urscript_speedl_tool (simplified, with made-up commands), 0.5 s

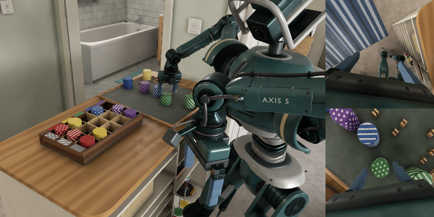R 54 580 1306, -9 97 23, 94 0 34, 72. L 104 406 455, 0 100 0, -31 0 95, 110. Base. Camera 659, 3 46 89, 100 -6 0

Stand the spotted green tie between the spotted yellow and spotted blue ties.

right: speedl(in_tool([-0.005, 0.001, 0.014, 0.00, 0.00, 0.00]), a=5)
right: rq_move(142)
left: speedl(in_tool([0.000, 0.000, 0.000, 0.00, 0.00, 0.00]), a=5)
left: rq_move(0)
set_base([0.000, 0.000, 0.000])
